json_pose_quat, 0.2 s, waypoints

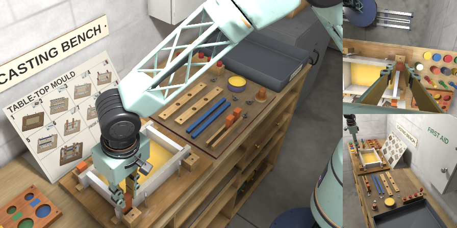R 526 668 165, 8 0 -100, 2 100 0, 28. Camera 85 977 996, 47 -54 -70, -76 -65 0
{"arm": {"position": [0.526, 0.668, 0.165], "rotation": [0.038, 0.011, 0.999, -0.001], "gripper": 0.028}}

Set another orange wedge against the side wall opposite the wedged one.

{"arm": {"position": [0.526, 0.667, 0.163], "gripper": 0.023}}
